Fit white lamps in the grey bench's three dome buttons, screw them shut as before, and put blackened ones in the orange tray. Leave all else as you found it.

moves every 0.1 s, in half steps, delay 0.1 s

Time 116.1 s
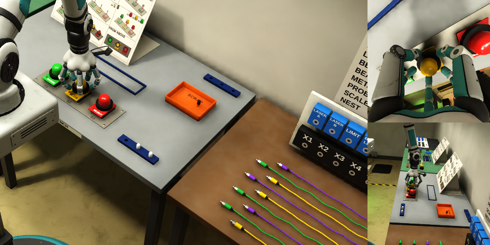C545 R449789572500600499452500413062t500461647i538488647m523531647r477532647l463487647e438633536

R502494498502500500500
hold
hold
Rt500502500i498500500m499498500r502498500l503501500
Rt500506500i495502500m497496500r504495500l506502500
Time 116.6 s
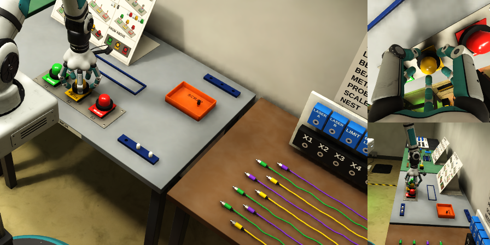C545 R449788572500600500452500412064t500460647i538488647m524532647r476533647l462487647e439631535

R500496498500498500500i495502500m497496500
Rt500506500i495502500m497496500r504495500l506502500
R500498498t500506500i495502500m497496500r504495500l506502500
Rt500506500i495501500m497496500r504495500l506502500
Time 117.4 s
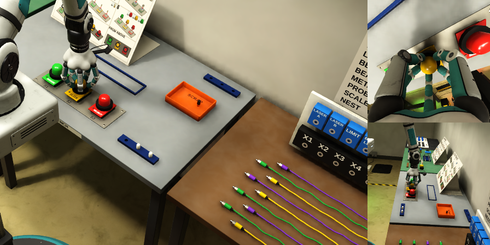C545 R449788572500600500454500411036t500475647i526491647m516523647r485521648l476492648e438631535

Rt500500499i494502500m497495500l507502499
R500498496500498500500t500502499i498500499m499499499r502496498l503501499
Rt500508497i492502496m495494496r506490496l509503496
R500500498t500513495i486505493m491489493r510485493l515505492
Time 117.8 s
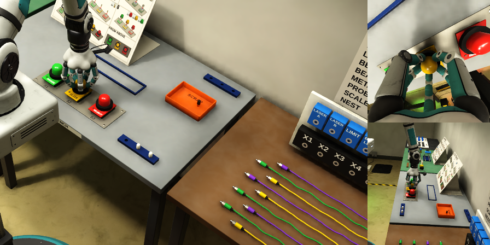C545 R449788572500600500454500411034t500475647i525492647m515521647r486521647l477492648e438631535

Rt500514494i483506491m490487492r511484491l518506490
Rm490487492r511484490
R500494496i484504492
R500490496t500510495i487503494m492489494r509486493l514505493
R500490496500498500500
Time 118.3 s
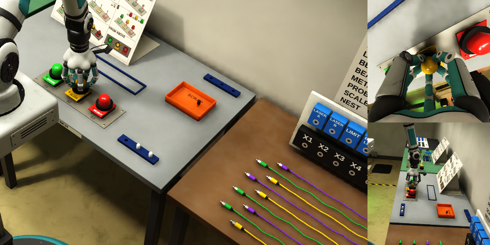C545 R449788572500600500454500411032t500477647i524493647m515520646r486520647l479493647e438631535

R500490496
R502492498500500500500
R502494498
R500492498
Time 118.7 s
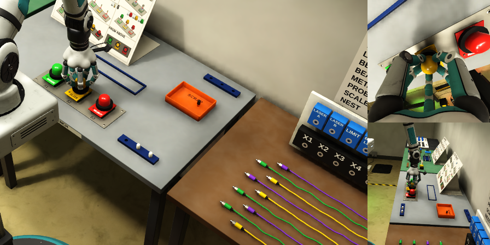C545 R449786572500600500455500411032t500477647i524493647m515520646r486520648l478493647e438630534

R500484496
R500466498500502500500
R506450504500506500500
R522448524500506500500
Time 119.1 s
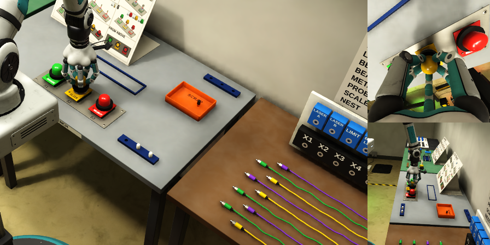C545 R449783572500600499454500411032t500477647i524493647m515520646r486520648l478493647e438627532

R540458544500506500500
R552478560500508500500
R554500562500508500500
R544532550500508500500
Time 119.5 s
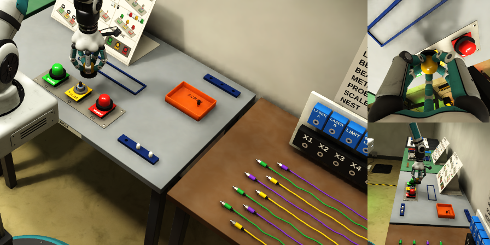C545 R458775583500600499449500414032t500477647i524493647m515520646r486520648l478493647e441628531

R528558532500506500500
R512568514502504500500t500511495i486503493m491489494r510485492l515505492
R504564502t500512494i484504492m490488492r511484490l517506491
R500550496t500514493i482504490m489486491r512482489l518506489
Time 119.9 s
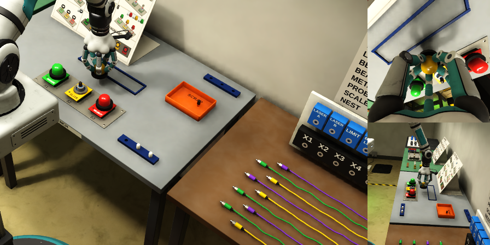C545 R463787590499600499446499416032t500477647i524493647m515520646r486520648l479493647e445640538

R500536498i481505490m488485491l519506489
R500518498t500512494i484504492m490488493r510484491l516505491
Rt500510495i487503494m492490494r509486492l514505493
Rt500511495i486503493m491489494
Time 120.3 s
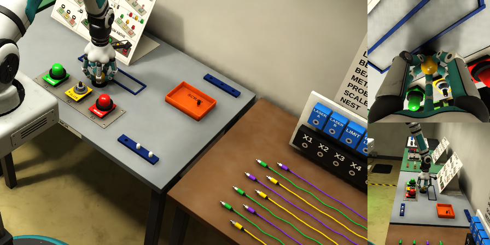C545 R463794590500600500446500416032t500477647i524493646m515520646r486520647l479493647e445644539

Rt500510495m492490494
Rt500508497i490502496m494493496r507490495l510504495
Rt500503499i496501499m498497499r502496499l504501499
Rt500499500i501500500m500501500r499500500l499500500
hold
R500500498500502500500m500501499r500501499
Rt500499500i501500500m501501500r500501500l499500500
Rt500497500i503499500m502502500r498502500l497499500
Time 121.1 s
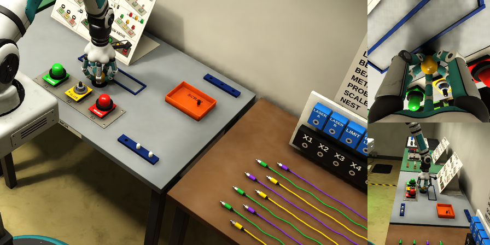C545 R463794590500600500445500417036t500475647i526492647m516522646r485522648l477492647e445644539

Rt500494499i505498499m503504500r496505499l493498499
R500492496t500496499r497503499l495498499
R500470496i501499500m501502500l497499500
R498444494m499500500
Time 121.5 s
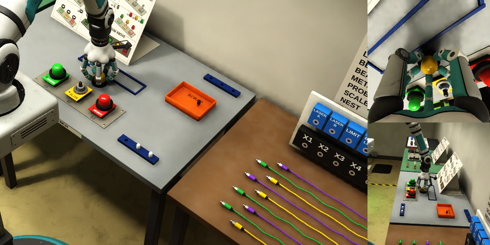C545 R463794590500600500445500417044t500470646i529491646m518525646r483525647l472491646e445644539

R484434476m499499500r500499500
R466440456
R452462440
R448486434
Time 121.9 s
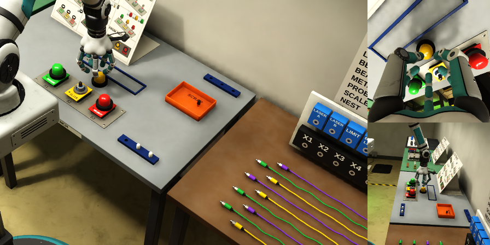C545 R458780584500600500445500417044t500470646i529490647m518524646r482524647l471490647e441629533

R454498442498498500500
R464500456
R480498474
hold
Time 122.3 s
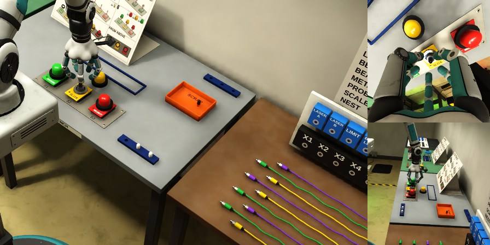C545 R449780573500600499446500416044t500470646i529490647m518524646r482524647l471491647e437625531

hold
hold
R500510496t500503500i497501500m498498500r502497500l504501500
R500522496t500504500i496502500m497497500r503496500l505502500
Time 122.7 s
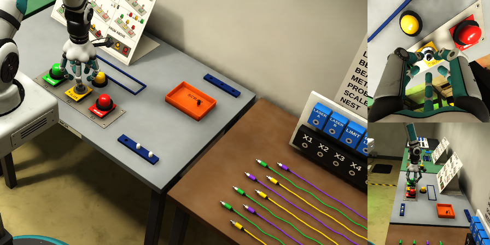C545 R449780572500600499446499416044t500470646i529490647m518524646r482524647l471491647e437625531

R500528498t500504500i495502500m497496500r503496500l506502500
R502528500502500500500t500504500i495502500m498496500r503496500l506502499
R500524498t500504500i495501500m498496500r503496500l506502499
R500516496t500504500i495501500m497496500r503496500l505502500
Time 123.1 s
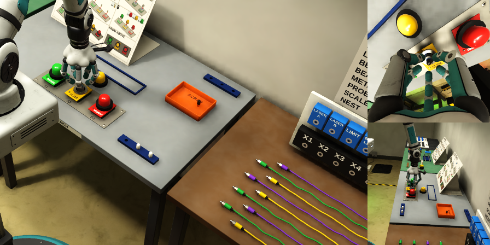C545 R449787572500600500446500416033t500475646i523492647m515520646r486519647l478493647e438630534

R500508496t500504500i495502500m497496500r503495500l504501500
Rt500504500i495502500m497496500r503495500l505501500
R500498498500498500500t500504500i495502500m497496500r503495500l505502500
Rt500504501i495502500m497496500r504495500l505502500
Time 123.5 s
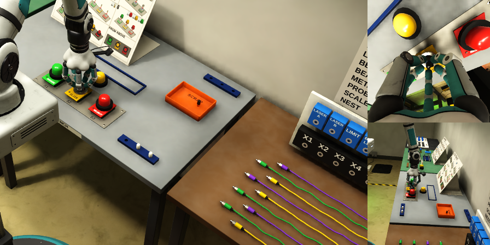C545 R449788572500600500446500416023t500480646i519494647m512516647r489515647l483494647e438631535

Rt500504501i495502500m497496500r504495500l505502500
Rt500505500i494502500m497496500r504495500l505502500
Rt500506499i494502499m497496499r504495499l505502499
R502498498500498500500t500506499i499500499m497495499r501498498l501500499
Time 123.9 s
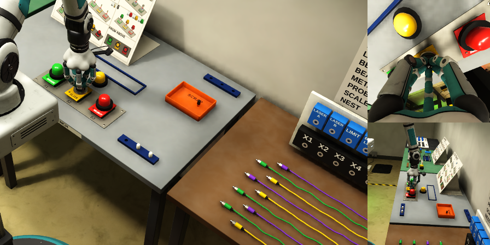C545 R449788572500600500446500416010t500486647i513496648m508511647r493510648l488496648e438631535

Rt500501499i496501498m499499499r503496497l503501498
Rt500504497i491503495m496495496r506492495l508502496
Rt500507495i487504493m494491494r509488493l513504493
R500494498t500509495i485505492m492490493r510487491l515505492
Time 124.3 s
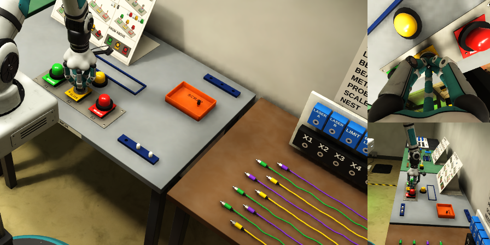C545 R449788572500600499447499415009t500487647i512496647m507510647r493509648l489496647e438631535

R506470498502498500500l514505492
R520446498502500500500m493490493
R552452500500508500500
R584472502498518500500i485504491
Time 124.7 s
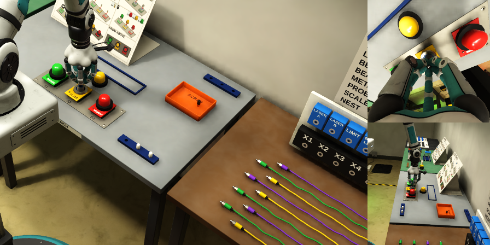C545 R451783573500600500447500415007t500488646i512497648m507510646r494509648l490497647e439627532

R600488504500522500500
R602496504500526500500
R602498504500526500500
R602498504500526498500
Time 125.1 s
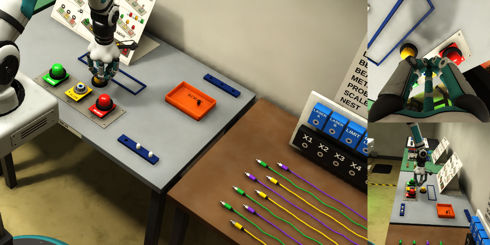C545 R474779574499600500433499426007t500488646i512496648m507510646r494509648l490497647e452629528

R602498504500526498500
R602498504500528498500
R604498504500528500500
R604498504500526500500
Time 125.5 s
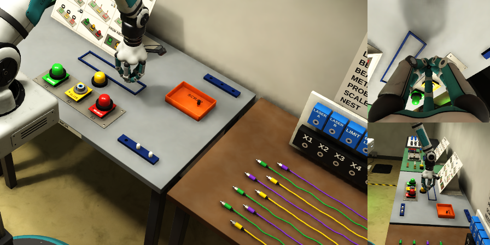C545 R496779576500600499419499441007t500488646i512496648m507510646r494509648l490497647e463636526

R602498504500526498500
R602498504500526498500
R602498504502526498500
R602498504502526498500
